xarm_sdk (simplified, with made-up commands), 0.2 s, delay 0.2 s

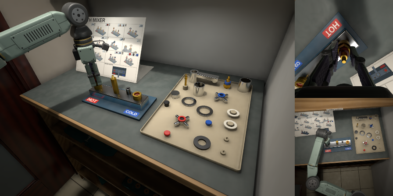R 712 240 85, 0 0 -100, 62 78 0, 25. Base. Camera 351 -287 403, 65 48 -59, 54 -83 -9
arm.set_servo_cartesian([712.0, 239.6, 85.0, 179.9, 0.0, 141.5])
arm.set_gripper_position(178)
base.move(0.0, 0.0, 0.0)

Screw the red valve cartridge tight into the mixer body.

arm.set_servo_cartesian([713.1, 238.7, 84.9, 179.9, 0.0, 92.9])
arm.set_gripper_position(123)
